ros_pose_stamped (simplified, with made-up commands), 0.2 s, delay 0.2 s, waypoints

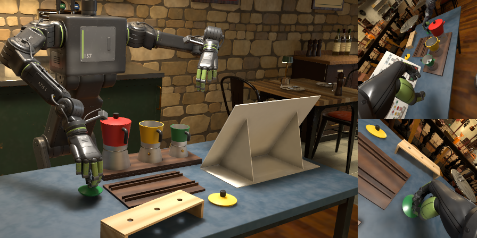R 662 -335 49, 1 0 -100, 100 -1 1, 9, tips 15 34 123, 23 58 125, 6 59 124, -10 40 61, -21 40 55. L 474 250 250, -1 0 -100, -64 77 1, 39, tips 15 -20 124, 23 -74 125, 6 -74 125, -10 -40 66, -21 -39 60. Base. Camera 1726 -921 567, -74 63 -26, 63 77 6
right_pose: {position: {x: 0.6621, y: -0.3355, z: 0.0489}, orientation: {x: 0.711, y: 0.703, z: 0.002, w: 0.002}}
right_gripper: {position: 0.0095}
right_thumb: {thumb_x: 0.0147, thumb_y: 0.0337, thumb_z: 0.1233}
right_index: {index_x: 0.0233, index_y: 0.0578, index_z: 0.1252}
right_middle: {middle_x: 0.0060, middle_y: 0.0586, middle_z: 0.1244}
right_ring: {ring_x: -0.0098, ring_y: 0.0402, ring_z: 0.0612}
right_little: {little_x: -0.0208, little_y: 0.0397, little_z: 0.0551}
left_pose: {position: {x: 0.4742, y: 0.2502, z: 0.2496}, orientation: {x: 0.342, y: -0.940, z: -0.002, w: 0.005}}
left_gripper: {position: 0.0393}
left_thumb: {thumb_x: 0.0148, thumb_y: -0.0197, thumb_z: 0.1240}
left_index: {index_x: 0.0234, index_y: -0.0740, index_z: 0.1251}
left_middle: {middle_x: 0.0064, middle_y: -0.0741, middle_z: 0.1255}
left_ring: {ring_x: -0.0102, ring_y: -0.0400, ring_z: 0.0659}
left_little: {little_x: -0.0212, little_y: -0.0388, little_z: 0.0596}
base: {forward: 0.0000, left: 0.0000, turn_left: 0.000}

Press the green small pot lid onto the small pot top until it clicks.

right_pose: {position: {x: 0.6350, y: -0.2401, z: 0.1709}, orientation: {x: 0.620, y: 0.785, z: 0.001, w: 0.001}}
right_gripper: {position: 0.0000}
right_thumb: {thumb_x: 0.0170, thumb_y: 0.0482, thumb_z: 0.1182}
right_index: {index_x: 0.0223, index_y: 0.0490, index_z: 0.1222}
right_middle: {middle_x: 0.0055, middle_y: 0.0525, middle_z: 0.1214}
right_ring: {ring_x: -0.0097, ring_y: 0.0411, ring_z: 0.0567}
right_little: {little_x: -0.0211, little_y: 0.0404, little_z: 0.0521}
left_pose: {position: {x: 0.4740, y: 0.2503, z: 0.2497}, orientation: {x: 0.346, y: -0.938, z: -0.001, w: 0.002}}
left_gripper: {position: 0.0387}
left_thumb: {thumb_x: 0.0149, thumb_y: -0.0199, thumb_z: 0.1244}
left_middle: {middle_x: 0.0064, middle_y: -0.0749, middle_z: 0.1252}
left_ring: {ring_x: -0.0102, ring_y: -0.0400, ring_z: 0.0658}
left_little: {little_x: -0.0209, little_y: -0.0388, little_z: 0.0597}
base: {forward: 0.0002, left: 0.0001, turn_left: 0.001}
